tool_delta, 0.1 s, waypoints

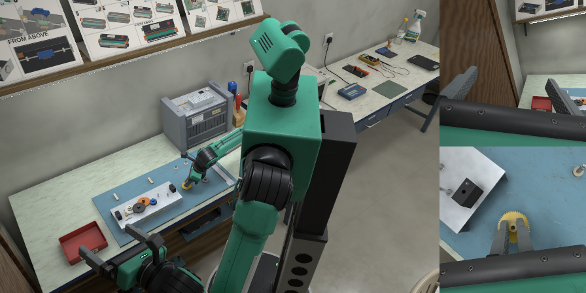R -131 1227 1124, -48 88 5, 10 0 99, 13. L -228 655 429, -80 7 59, 57 38 73, 110. Base. Camera 1278, 1 66 75, 100 -2 0

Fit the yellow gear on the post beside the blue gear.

R542486460500501500487 L500500500500500500500 B500500500
